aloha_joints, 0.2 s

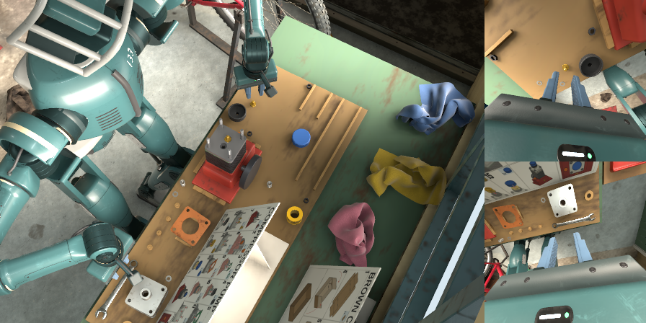R joints 93 86 -83 133 -82 97 -131, 303 -329 217, -1 1 -100, -2 -100 0, 32. L joints 98 74 -116 130 80 -75 11, 324 289 94, -1 0 -100, -72 -69 1, 25. Torso joints 385. Base. Camera 750 -527 1696, -20 35 -91, 87 48 -1
[1.711, 1.287, -2.029, 2.273, 1.395, -1.303, 0.194, 0.23, 1.630, 1.505, -1.453, 2.328, -1.436, 1.698, -2.289, 0.29, 0.385, 0.000, 0.000, 0.000]

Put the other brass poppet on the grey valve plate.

[1.708, 1.289, -2.095, 2.275, 1.343, -1.253, 0.207, 0.23, 1.629, 1.504, -1.455, 2.329, -1.438, 1.697, -2.289, 0.29, 0.386, 0.000, 0.000, 0.000]
